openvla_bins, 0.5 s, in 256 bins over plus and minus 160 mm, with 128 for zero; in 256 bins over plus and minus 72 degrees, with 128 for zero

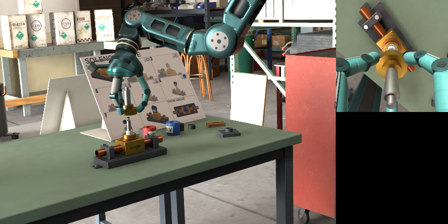R -113 -11 1568, 5 98 20, 50 -20 84, 45, tips 0 -31 152, 26 15 152, -28 16 152. Base. Camera 444, -5 -98 -20

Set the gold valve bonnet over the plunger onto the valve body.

128 136 130 128 127 127 52 128 128 128 128 128 128 128 129 128 128 128 128
